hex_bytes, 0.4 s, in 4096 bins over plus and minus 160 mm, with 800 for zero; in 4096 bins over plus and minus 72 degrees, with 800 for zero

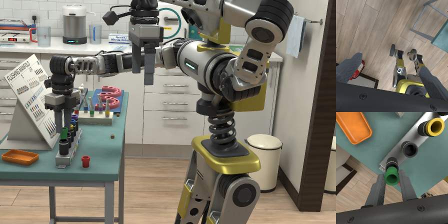R -318 502 1350, 0 100 0, 52 0 85, 26. L -51 236 1029, 0 100 0, -30 0 95, 110. Base. Camera 626, 1 30 95, 100 -5 0

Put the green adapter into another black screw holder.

80C80185D800800800FF2800800800800800800000800800800
